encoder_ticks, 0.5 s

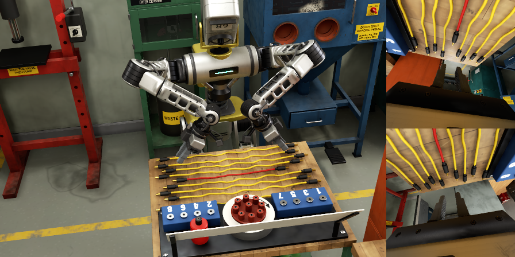R joints 123 27 -129 110 102 -95 -17, 395 -237 121, -4 -58 -82, 100 -7 0, 24. L joints 119 11 -123 98 105 -95 -20, 421 143 122, 4 58 -82, -100 7 0, 24. Torso joints 411. Base. Camera 1681 -372 1168, -80 12 -58, 19 98 -6
3451,2356,577,3299,3208,969,1852,24,3401,2174,645,3163,3245,963,1822,24,411,0,0,2048

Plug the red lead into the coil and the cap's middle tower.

3317,2368,583,3292,3102,1001,1913,24,3309,2138,599,3145,3180,1033,1870,24,411,0,0,2048
